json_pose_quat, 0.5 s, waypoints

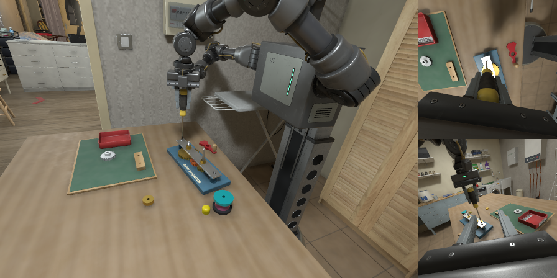R 477 -236 216, 45 89 -5, 89 -45 0, 46. L 510 -22 206, -1 0 -100, -96 28 1, 29. Base. Camera 673 699 462, -32 -82 -47, -94 32 8
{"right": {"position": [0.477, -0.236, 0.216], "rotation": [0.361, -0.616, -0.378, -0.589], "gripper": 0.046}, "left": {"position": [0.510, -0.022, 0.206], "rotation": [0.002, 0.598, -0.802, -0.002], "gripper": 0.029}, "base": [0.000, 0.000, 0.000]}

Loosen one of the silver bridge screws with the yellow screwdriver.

{"left": {"position": [0.511, -0.020, 0.206], "rotation": [0.000, 0.083, -0.997, 0.001], "gripper": 0.000}}
